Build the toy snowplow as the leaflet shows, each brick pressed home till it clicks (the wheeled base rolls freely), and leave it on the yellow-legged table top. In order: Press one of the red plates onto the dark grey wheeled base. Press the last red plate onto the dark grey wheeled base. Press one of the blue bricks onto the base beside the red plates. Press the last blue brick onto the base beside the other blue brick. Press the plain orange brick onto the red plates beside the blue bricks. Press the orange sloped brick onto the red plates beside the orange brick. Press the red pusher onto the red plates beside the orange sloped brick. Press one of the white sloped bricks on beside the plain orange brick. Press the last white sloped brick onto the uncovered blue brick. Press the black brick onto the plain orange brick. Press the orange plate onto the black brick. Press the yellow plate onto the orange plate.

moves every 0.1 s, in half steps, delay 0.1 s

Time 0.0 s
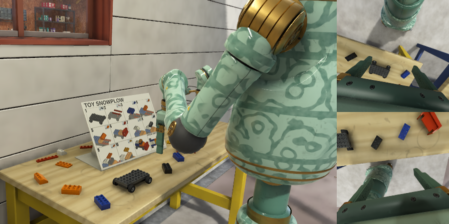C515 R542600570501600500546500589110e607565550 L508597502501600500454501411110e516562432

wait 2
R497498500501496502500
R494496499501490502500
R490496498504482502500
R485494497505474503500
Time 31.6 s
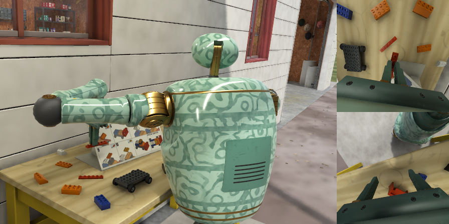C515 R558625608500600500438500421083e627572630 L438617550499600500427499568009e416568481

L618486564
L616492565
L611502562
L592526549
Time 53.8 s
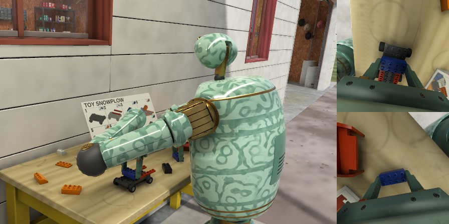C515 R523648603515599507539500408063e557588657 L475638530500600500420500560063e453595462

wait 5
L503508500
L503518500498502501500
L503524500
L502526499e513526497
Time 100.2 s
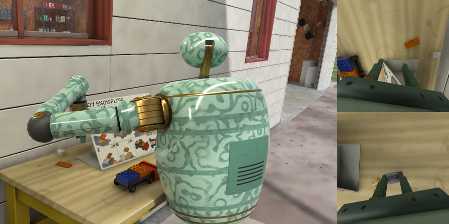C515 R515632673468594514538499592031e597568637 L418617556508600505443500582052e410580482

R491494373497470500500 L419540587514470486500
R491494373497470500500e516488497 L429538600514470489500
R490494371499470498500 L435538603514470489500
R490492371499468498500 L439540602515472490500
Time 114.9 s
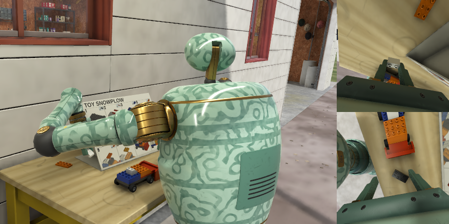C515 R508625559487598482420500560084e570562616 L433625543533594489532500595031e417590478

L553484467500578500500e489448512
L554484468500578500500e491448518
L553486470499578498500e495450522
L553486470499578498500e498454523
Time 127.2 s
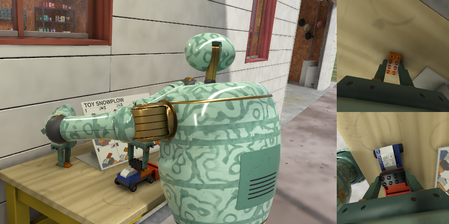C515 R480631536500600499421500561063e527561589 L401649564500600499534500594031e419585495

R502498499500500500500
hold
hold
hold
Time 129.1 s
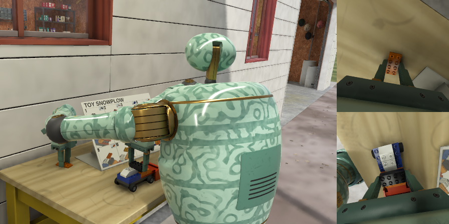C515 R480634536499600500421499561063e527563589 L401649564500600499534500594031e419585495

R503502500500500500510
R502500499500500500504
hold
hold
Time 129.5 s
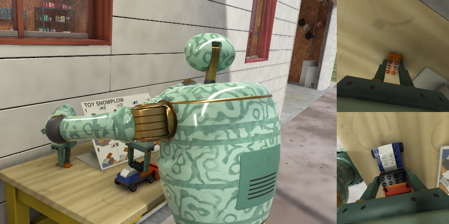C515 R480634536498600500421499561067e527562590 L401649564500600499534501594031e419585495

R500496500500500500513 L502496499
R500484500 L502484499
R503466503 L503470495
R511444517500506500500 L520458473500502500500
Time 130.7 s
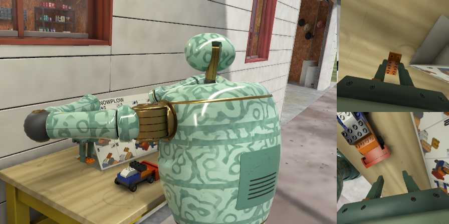C515 R496624572499600500440499580052e554554610 L432631542499600501546500589031e413576471

R557518616500526497500 L625468488499514498500
R556518615502528499500 L628468488499514498500
R553518614500528500500 L628468488499514498500
R551518616500526500500 L625470488499512498500
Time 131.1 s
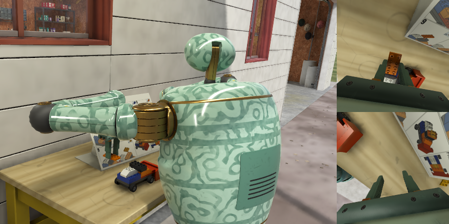C515 R508628596499600500457499590052e573557617 L458624539499600500555500584031e413572480

R547516617502526499500 L618478488499510498500
R537516620502526499500 L590498490499508498500
R524516623500526500500 L557520494
R508516623500524500500 L527528498502502499500
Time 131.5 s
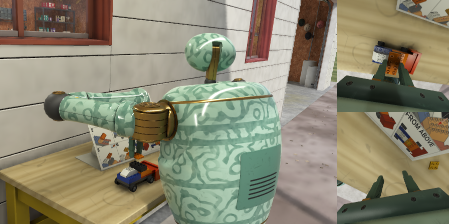C515 R516632621500600500474500597052e587561618 L479622537499600499560501580031e418567497

R495516623502524499500 L510522500
R484516622503522500500 L502512499
R479520613503520500500
R484530581503514500500
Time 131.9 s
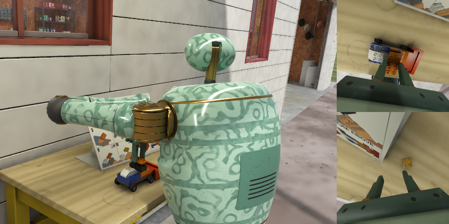C515 R516636647500600499491501600052e582566618 L481626537500600500561500579031e419570499

R487538547503508500500
R491534520
R494524505
R496512498501500502500
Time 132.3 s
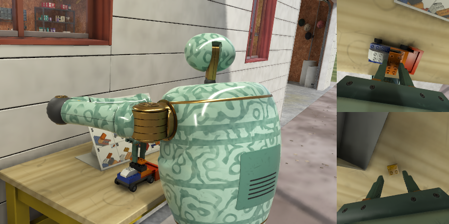C515 R514643656501600500496500600052e573572617 L481626537500600500561500579031e419570499

hold
hold
hold
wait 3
R496504501 L502504499
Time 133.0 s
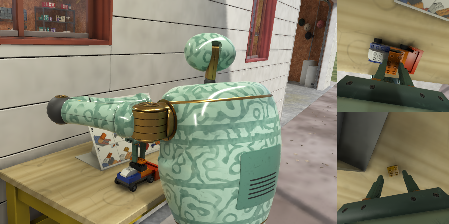C515 R514644656500600500497500600052e572573617 L481626537500600500561500579031e419570499

R494510502 L502510499497502500500
R494518502 L502508499
R495522504
R497518503
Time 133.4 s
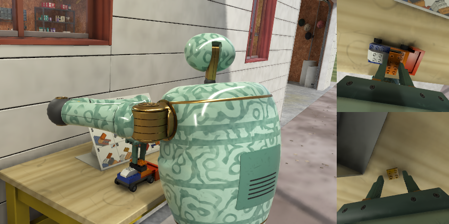C515 R513647657500600500497500600052e570574616 L481628537500600499561501579031e419571500

R499512498501500502500
hold
hold
hold
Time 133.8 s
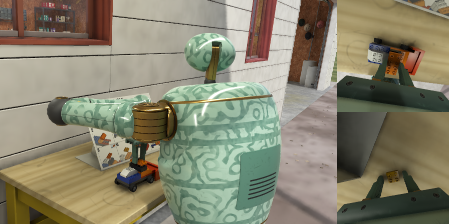C515 R512649657500600500496500600052e570576616 L481627537500600499562501579031e419571500

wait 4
R500500500500500500466 L500508500
L500518500
L500524500
L500526497
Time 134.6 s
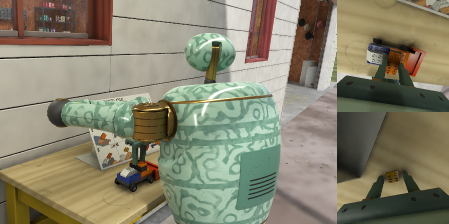C515 R512650657500600500497500600052e569576616 L481629537500600499561501579031e419573500

L500524497
hold
R498500501
hold
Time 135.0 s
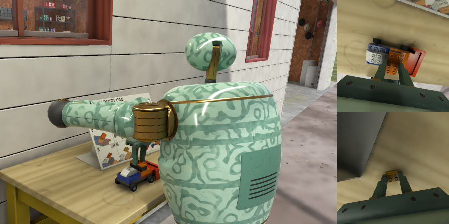C515 R512649657500600500496500600031e569576616 L481630537500600500561500579031e419573500

hold
L500512497
L500502497500500500510
L502500499500500500504
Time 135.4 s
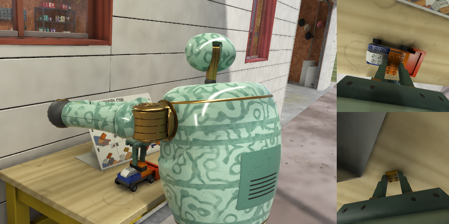C515 R512649657500600500496500600031e569576616 L481630537500600500561500579031e419573500

L502500499
hold
R502498499 L502496499500500500513
R502486499 L500486500
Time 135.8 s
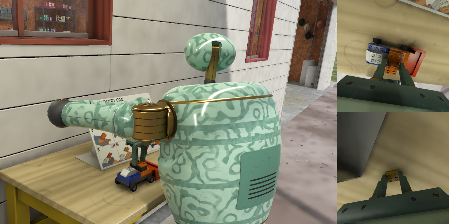C515 R512649657500600500496500600031e569576616 L481630537500600500561500579035e419573500

R502470493 L497474497
R506458466500504500500 L480462485
R513456435500508500500 L460454471
R519460404498512501500e564456512 L436456454
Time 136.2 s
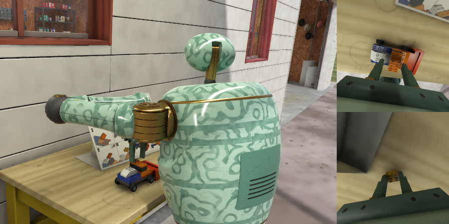C515 R513643653500600501498499600031e573573617 L478624535500600500561500579048e418569498

R521470384497516500500 L418464441
R512476373497518500500 L408470433500500500503
R502478371499520498500 L404474431
R489476374499520498500 L406474433498500501500
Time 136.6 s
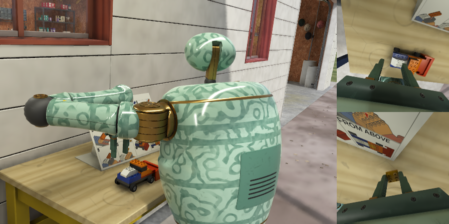C515 R516637629499600501510499600031e586565618 L462616523500600501561499579048e413565473

R476476377497520500500 L408474436
R463474380497522500500 L420478444498500501503
R456474381499522498500 L432482452
R450476383499522498500 L454488466
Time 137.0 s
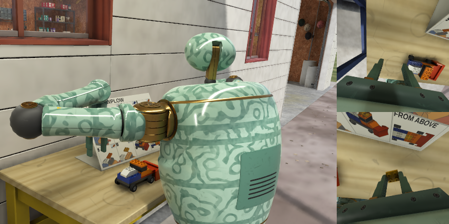C515 R510631604500600501525499597031e581558618 L444612511500600501561499579051e416564446

R449476384498522501500 L472490479
R448476387498522501500 L487496490
R450476386498520501500
R449474384500520500500
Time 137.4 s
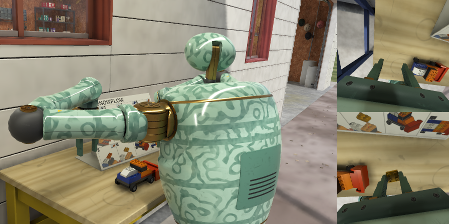C515 R500626580500600500540500592031e564551613 L438610507500600500561500579051e418564438

R449474384500520500500
R449474384498520501500
R450476386500520503500
R451478390500518503500
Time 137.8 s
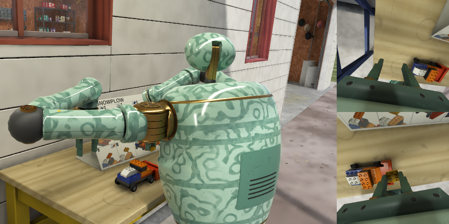C515 R489621556500600500553499585031e544543601 L438610507500600500561500579051e418564438

R453486396498514501500
R465506423498510501500
R479522455500506503500
R490528482
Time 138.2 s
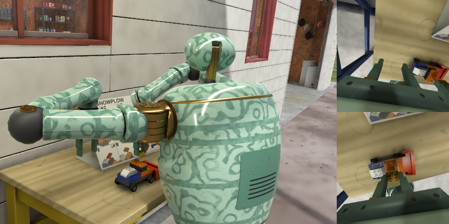C515 R481621537500600501560499580031e530540586 L438610507500600500561500579051e418564438

R498522494
R500512500500500500500
hold
hold
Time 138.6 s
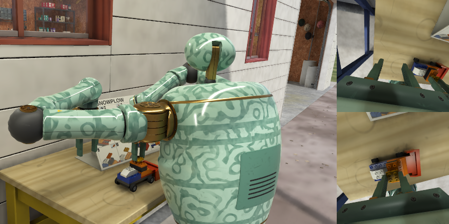C515 R480624536500600500561500579031e527542584 L438610507500600500561500579051e418564438

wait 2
R501504502497500500500
R504510505
hold
R501502502
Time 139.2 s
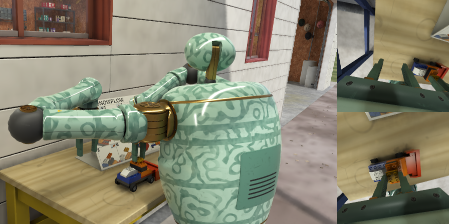C515 R480626537500600499561501579031e528543585 L438610507500600500561500579051e418564438

hold
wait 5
R502508499
R503516497
R502520499
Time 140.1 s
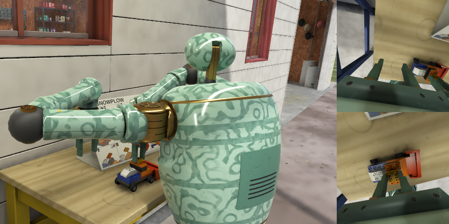C515 R480627536500600499561501579031e528544585 L438610507500600500561500579051e418564438

R501522502
R501520502
hold
L498500501
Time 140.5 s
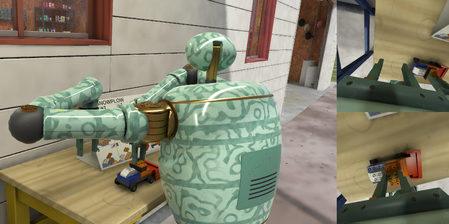C515 R480628536499600499561501579031e527545585 L439610507500600500561500579051e418564438

hold
hold
R501510502
R500502500500500500510
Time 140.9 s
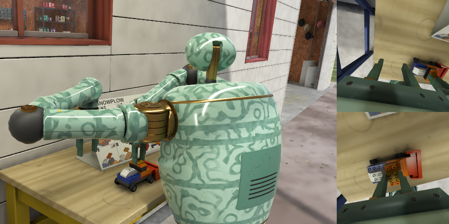C515 R480628536499600499561501579031e527545585 L439610507500600500561500579051e418564438

R500500500500500500504
hold
hold
R502496499500500500513
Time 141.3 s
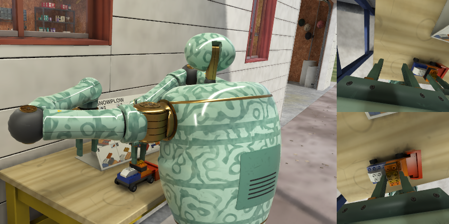C515 R480628536499600499561501579035e527545585 L438610507500600500561500579051e418564438

R502486499
R504474502
R519460513
R539452528
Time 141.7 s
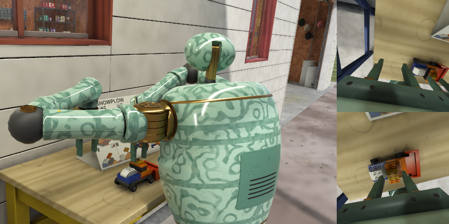C515 R481624537499600499561501579048e528543585 L438610507500600500561500579051e418564438

R564454549
R581462563500500500503
R587468568
R588472565
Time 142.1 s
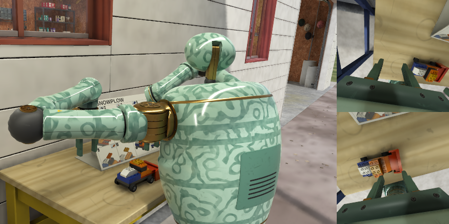C515 R494615547498600499561502579051e540535594 L438610507500600500561500579051e418564438

R578476557
R564480549e577494537
R544486534
R528492521
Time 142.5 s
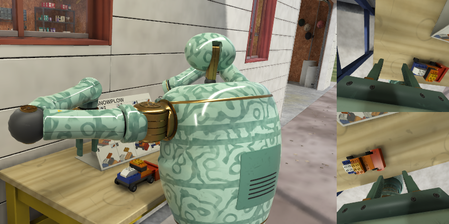C515 R509611559498600499561502579051e559532604 L439610507500600500561500579051e418564438

R515496509
hold
hold
hold
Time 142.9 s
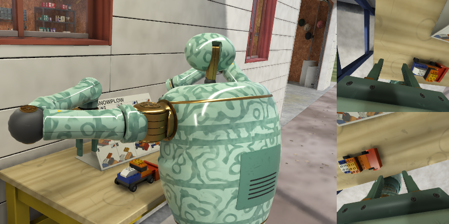C515 R511610561499600499561501579051e564532606 L438610507500600500561500579051e418564438

hold
hold
hold
hold
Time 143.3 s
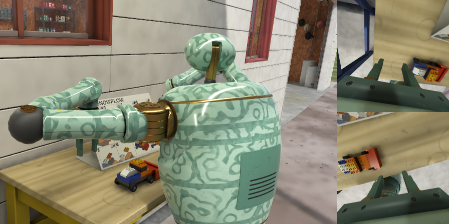C515 R511610561499600499561501579051e564531606 L438610507500600500561500579051e418564438

hold
hold
hold
hold
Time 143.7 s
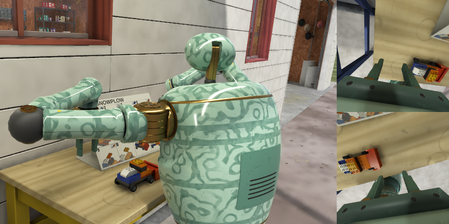C515 R511610561499600499561501579051e564531606 L438610507500600500561500579051e418564438

done
